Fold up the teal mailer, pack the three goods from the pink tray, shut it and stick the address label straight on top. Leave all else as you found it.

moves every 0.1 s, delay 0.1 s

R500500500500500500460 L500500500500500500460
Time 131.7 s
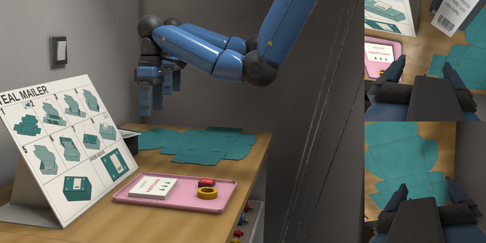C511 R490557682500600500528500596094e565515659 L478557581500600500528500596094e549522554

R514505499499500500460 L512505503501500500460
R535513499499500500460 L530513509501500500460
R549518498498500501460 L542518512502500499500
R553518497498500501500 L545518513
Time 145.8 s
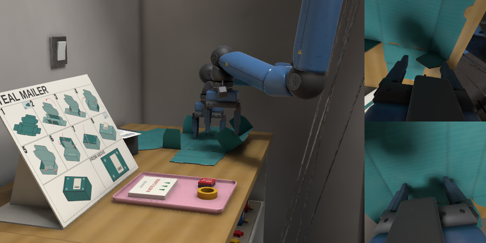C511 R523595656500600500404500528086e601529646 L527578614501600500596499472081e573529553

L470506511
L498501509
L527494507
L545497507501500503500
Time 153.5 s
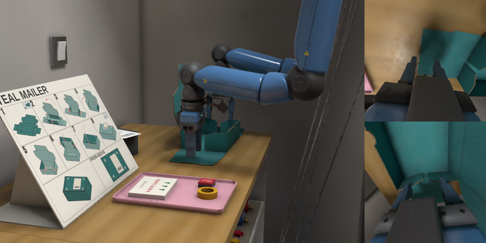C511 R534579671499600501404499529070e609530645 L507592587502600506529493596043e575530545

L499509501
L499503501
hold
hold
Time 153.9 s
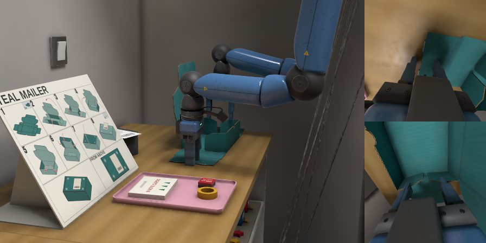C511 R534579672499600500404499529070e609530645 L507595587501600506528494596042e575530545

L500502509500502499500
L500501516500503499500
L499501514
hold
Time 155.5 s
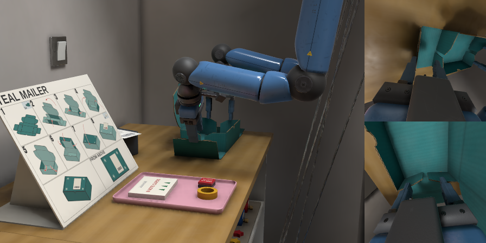C511 R534579671499600501404499529070e609530646 L511577602515587546527452583042e575530544

L508507530502500499500
L506511524
L497504501500500500500
L486490478500500502500
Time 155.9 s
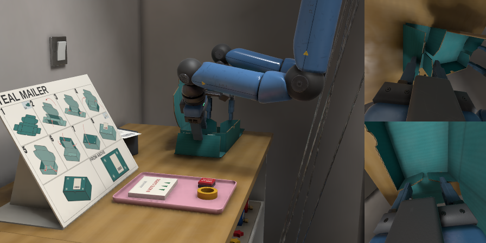C511 R534579671499600500404499529070e609530646 L513578608515587547527451583043e575530545

L480492466500499503500
L477501464499499504500
L476505463498499504500
L475506463498499505500
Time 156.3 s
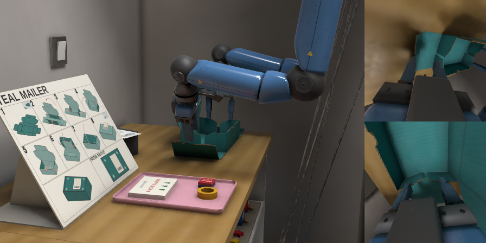C511 R534579671499600500404499529070e609530645 L504577592509588547528453583043e575530543

L476510465497499505500
L477516470496499506500
L481528485495499507500
L487536498494499507500
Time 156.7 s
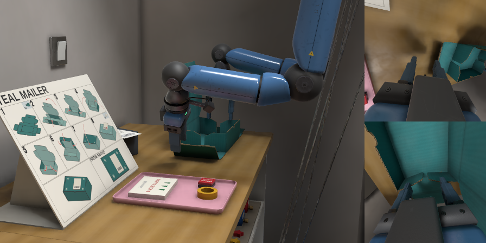C511 R534579671499600500404499529070e609530645 L495584580501590543531459586043e573530542

L493525503495499505500
L497509503
hold
hold
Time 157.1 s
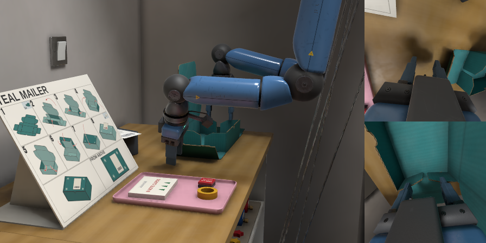C511 R534579671499600500404499529070e609530645 L494590580496592539532464588043e574530542

hold
hold
L499502502
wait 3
L503502517494499502500
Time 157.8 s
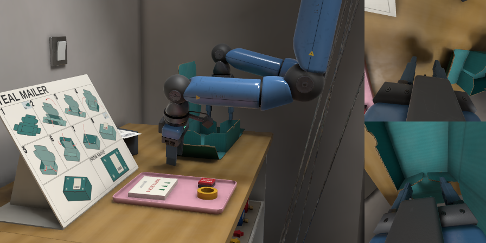C511 R534579671499600500404499529070e609530645 L494590580496592539532464588043e574530542

L508504532488498505500
L510507539488499506500
L510508538492499505500
L509505529501500502500
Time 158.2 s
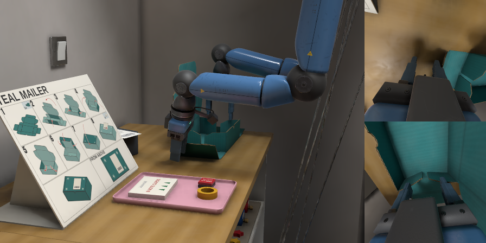C511 R534580672499600501404499529072e609530646 L497591592488596526532479592040e576530544

L507500519510501500500
L501485517515501500500
R498510500 L504477519516501499500
L508474530515501498500
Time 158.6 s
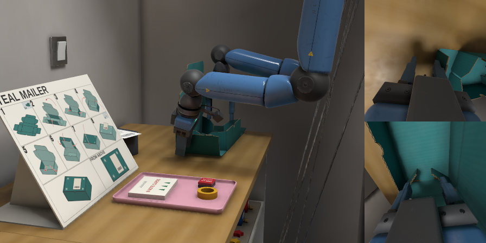C511 R534580672501600500404500528072e609530646 L500587601488591541533465588042e579530542

L510474540513502497500
L510483540508501498500
L509493536
L508502532502500501500
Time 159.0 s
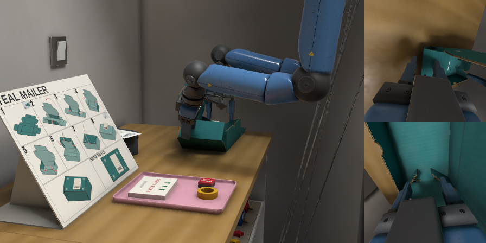C511 R534580672500600501404500528071e609530646 L505578616491584554533451581042e578530544

L507507527501499503500
L504511518496497508500
L502512509491496512500
L500512502488496513500
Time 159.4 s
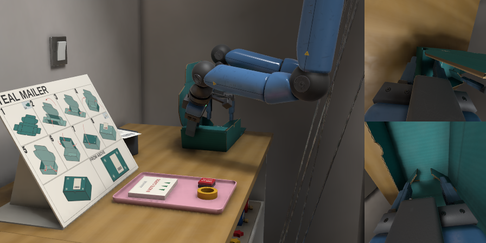C511 R534580672500600501404500528071e609530646 L508580626482584551535457583043e579530544

L498514498487495513500
L498520495486495513500
L497525493485495512500
L496530490483494511500
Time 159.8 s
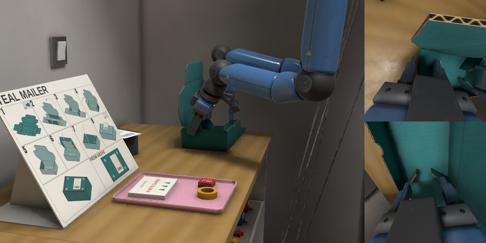C511 R534580672499600501404499529071e608530646 L508579626460584537536477590044e581530543

L495535488480494511469
L494539486478494509500
R495503503500500499500 L494504502502501496500
L493505500506503491505
